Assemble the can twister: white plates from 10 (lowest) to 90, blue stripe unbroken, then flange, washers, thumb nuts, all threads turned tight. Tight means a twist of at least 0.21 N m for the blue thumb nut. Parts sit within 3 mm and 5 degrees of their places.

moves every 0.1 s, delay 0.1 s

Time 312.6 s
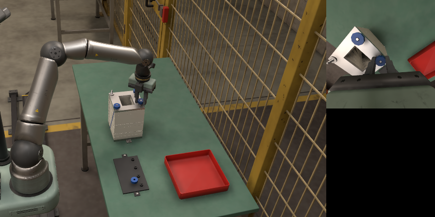C538 R502771608500600500585500447027e416701582

R500501500500551500500e495514517
R500500500500531500500
hold
R500500500500501500500
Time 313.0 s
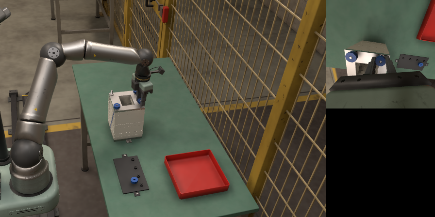C538 R502771608500600500550500413027e414705586

hold
R500500500500499500512
R500500500500497500500
R501500500500491500500
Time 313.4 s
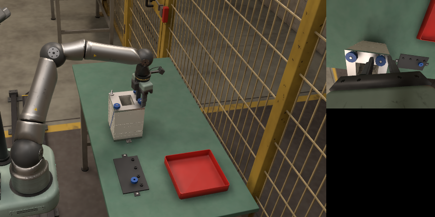C538 R502771608500600500552500414039e414705586

R501500500500473500500
R500500500500455500500
R500500500500447500500
R500500500500446500500e506490486
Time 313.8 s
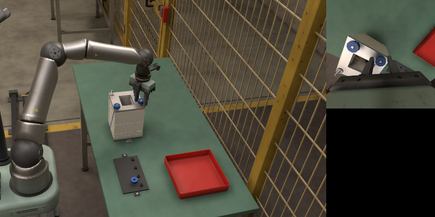C538 R502771608500600500591500458039e416700581

R500500500500446500500
R500500500500446500500
R500500500500446500500
R500500500500446500500
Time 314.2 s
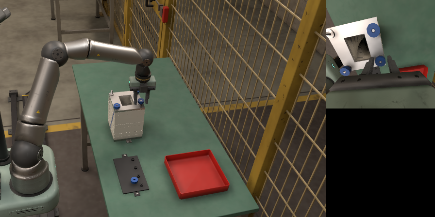C538 R502772608500600500592500539039e419696574

R500499500500446500500
R500499500500446500500e506495489
R500500500500446500500
R499500500500446500500
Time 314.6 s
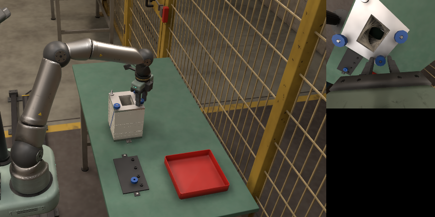C538 R502771608500600500532500595039e422693568

R500500499500446500500
R500500500500446500500
R500500500500446500500
R500500500500446500500e505498494
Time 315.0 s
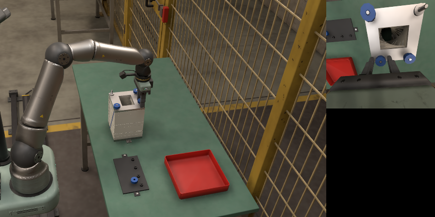C538 R502771608500600500451500587039e426691563

R500500500500446500500
R500500501499446500500
R500500499500446500500
R500500500500446500500
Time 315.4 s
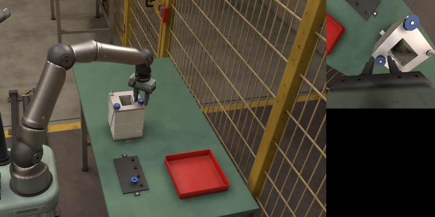C538 R502771608500600500402500522039e428691559

R500500500500446500500
R500500500500446500500
R500500500500446500500e504499495
R500500500500446500500
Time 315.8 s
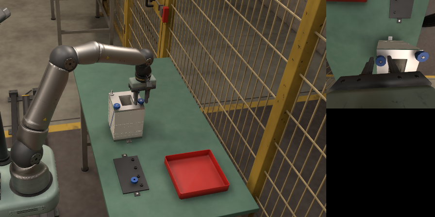C538 R502771608500600500418500443039e431690556

R500500500500446500500
R500500499500450500461
R500500500500472500500
R500500500500498500500
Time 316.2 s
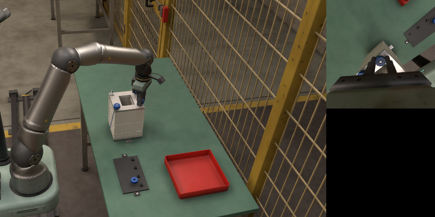C538 R502771608500600500471500404028e433690554

R500501500500525500500
R500501500500546500500
R500501500500553500500e493501509
R500501501500554500500
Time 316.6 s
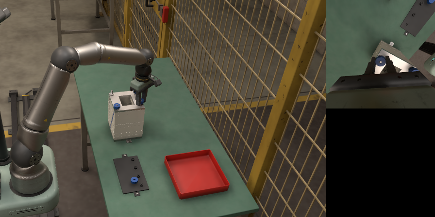C538 R502771608500600500423500436028e431690556

R500501501500554500500
R500501501500554500500
R500501501500555500500
R500501501500555500500
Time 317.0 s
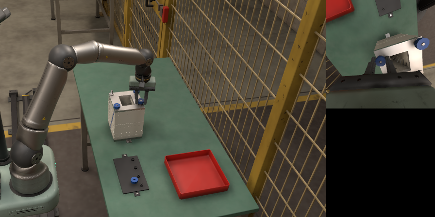C538 R502771608500600500401500514028e429690559

R500501501500554500500e492503511
R500501501500554500500
R500501501500554500500
R501501501500554500500
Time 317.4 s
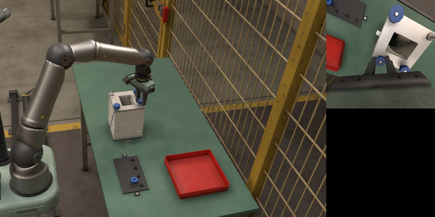C538 R502771608500600500444500583028e426692563

R501501500500554500500
R501501500500554500500e493504513
R501501500500555500500
R501501500500555500500
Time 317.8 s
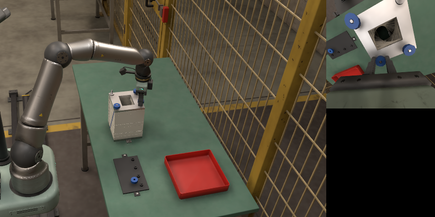C538 R502771608500600500524500597028e423693568

R501501500500554500500
R501501500500554500500
R501501500500554500500e492509516
R500501500499554500500
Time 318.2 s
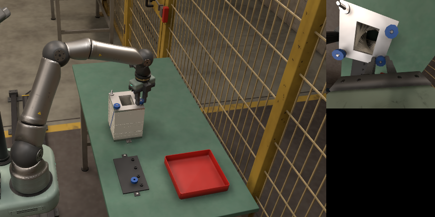C538 R502772608500600501588500547028e420696573

R500501500499554500500
R500501500500554500500
R500501500500554500500
R500501500500555500500e493512517
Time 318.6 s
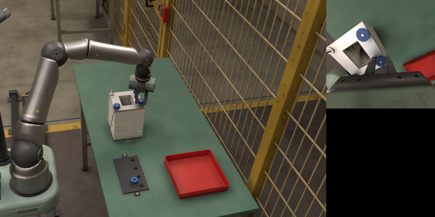C538 R502772608500600500594500466027e417700580

R500501500500555500500
R500501500500550500500
R500501500500531500500
hold
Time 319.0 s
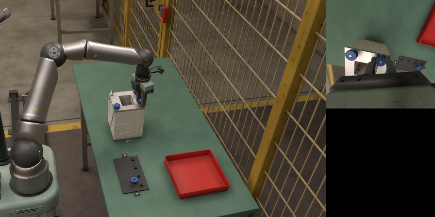C538 R502772608500600500551500414027e414704586

hold
R500501500500500500500
R500501500500500500511
R500501500500497500500
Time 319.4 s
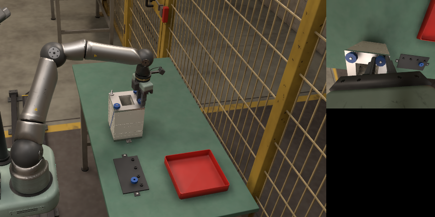C538 R502772608500600500550500413039e414704586

R500500500500491500500
R500499499500473500500e502495494
R500499500500455500500
R500500500500447500500
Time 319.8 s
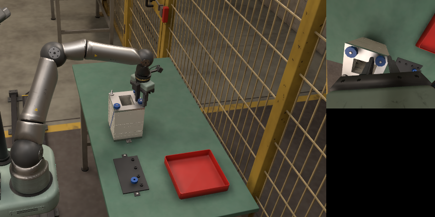C538 R502772608500600500580500440038e415702583

R500500500500446500500
R500500500500446500500
R500500500500446500500
R500499500500446500500e506492487
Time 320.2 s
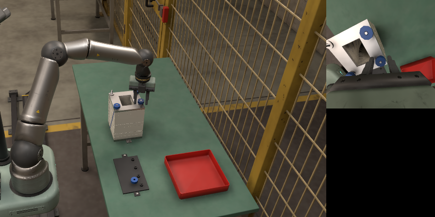C538 R502772608500600500598500519038e419697575

R500499500500446500500
R500500500500446500500
R500500499500446501500
R500500500500446500500
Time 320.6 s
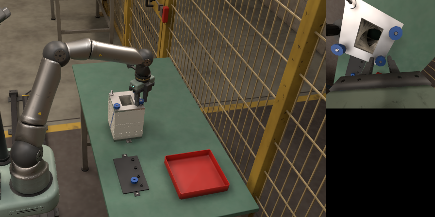C538 R502772608500600500551500586038e422694569

R500500500500446500500e505496490
R500500500500446500500
R500500501500446500500
R500500500500446500500
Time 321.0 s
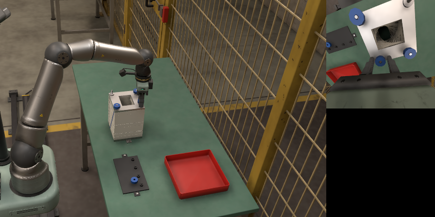C538 R502772608500600500471500596038e425692564

R500500500500446500500
R500500500500446500500
R500500499500446500500e505499494
R500500500500446500500
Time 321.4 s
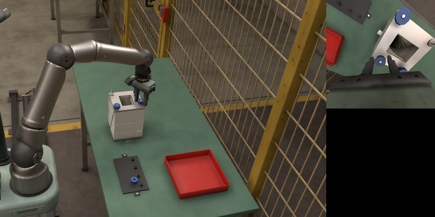C538 R502772608500600500409500542038e428691560

R500500500500446500500
R500500500500446500500
R500500500500446500500
R500500500500446500500
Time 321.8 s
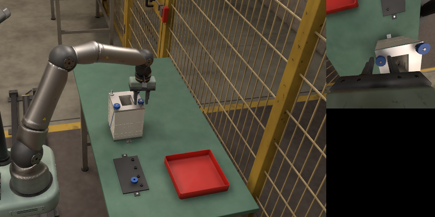C538 R502772608500600500408500461038e431690557

R500500500500446500500
R500500500500445500500e504499496
R500500500500449500500
R500500500500469500500
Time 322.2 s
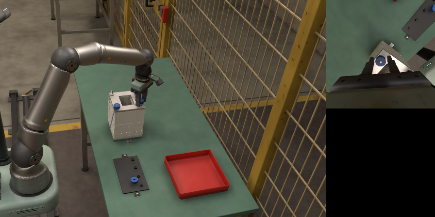C538 R502772608500600500466500406038e433690554

hold
R500500500500499500500
R499500500500500500461
hold
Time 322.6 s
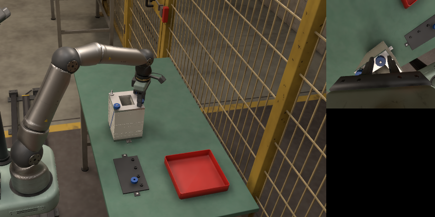C538 R502772608500600500474500403034e433690554

R500500501
hold
R500500500500504500500
R500501500500522500500
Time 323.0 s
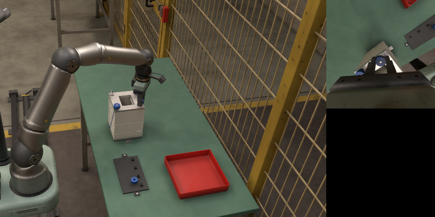C538 R502772608500600500472500404027e433690554

R500501500500540500500
R500501500500548500500
R500501500500550500500
R500501500500550500500
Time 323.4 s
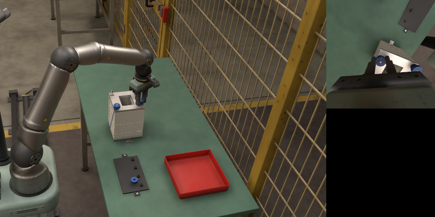C538 R502772608500600500417500444027e431690556

R500501500500550500500e493502509
R500501500500550500500
R500501500500550500500
R500501500500550500500
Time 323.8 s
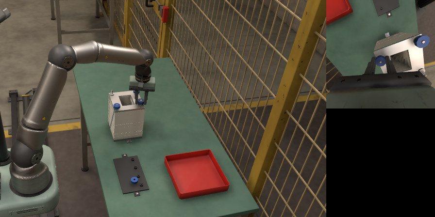C538 R502772608500600500401500517027e429691559

R500501500500547500500
R500501500500529500500
hold
hold
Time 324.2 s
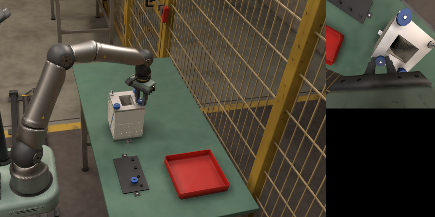C538 R502772608500600500419500558027e427691561

hold
R500501500500523500500
R500501500500546500500e494503511
R500501500500552500500
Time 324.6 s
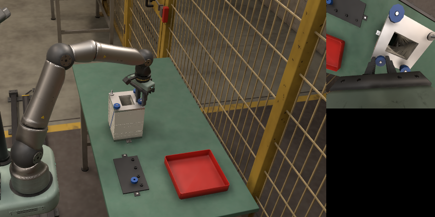C538 R502772608500600500443500583027e426691563

R500501500500553500500
R500501500500553501500
R500501500500553501500
R500501500500554500500e492506514
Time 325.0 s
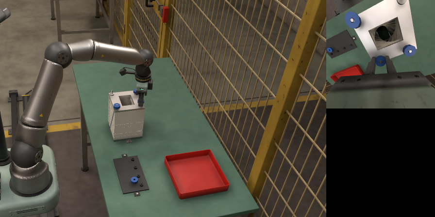C538 R502772608500600500521500598027e423693567

R500501500500554500500
R500501500500553500500
R500501500499553500500
R500501500499553500500
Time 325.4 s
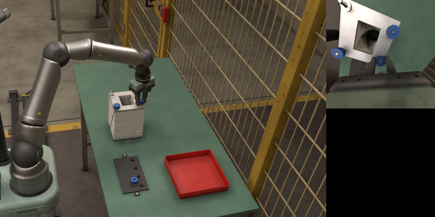C538 R502772608500600500586500551027e420696573

R500501500500553500500e492509516
R500501500500554500500
R500501500500552500500
R500501500500537500500
